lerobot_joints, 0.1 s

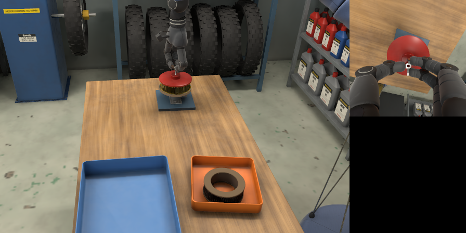R joints 131 47 -134 97 -75 25 -146, 779 -450 152, 0 0 -100, 13 -99 0, 5, tips 0 -16 158, 15 12 160, -15 12 160. Torso joints 538. Camera 1123 793 805, -22 -80 -56, -97 25 3
{"j1.pos": 131.2, "j2.pos": 47.5, "j3.pos": -134.3, "j4.pos": 96.6, "j5.pos": -75.3, "j6.pos": 24.6, "j7.pos": -145.8, "grip.pos": 4, "thumb_x.pos": 0.0, "thumb_y.pos": -16.0, "thumb_z.pos": 158.3, "index_x.pos": 15.2, "index_y.pos": 12.2, "index_z.pos": 159.9, "middle_x.pos": -15.2, "middle_y.pos": 11.8, "middle_z.pos": 160.2, "t1.pos": 538.4}

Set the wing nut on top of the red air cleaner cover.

{"j1.pos": 131.1, "j2.pos": 47.5, "j3.pos": -134.3, "j4.pos": 96.8, "j5.pos": -75.1, "j6.pos": 24.4, "j7.pos": -145.6, "grip.pos": 0, "thumb_x.pos": 0.0, "thumb_y.pos": -13.1, "thumb_z.pos": 157.1, "index_x.pos": 15.2, "index_y.pos": 9.5, "index_z.pos": 158.4, "middle_x.pos": -15.2, "middle_y.pos": 8.8, "middle_z.pos": 158.2, "t1.pos": 538.4}
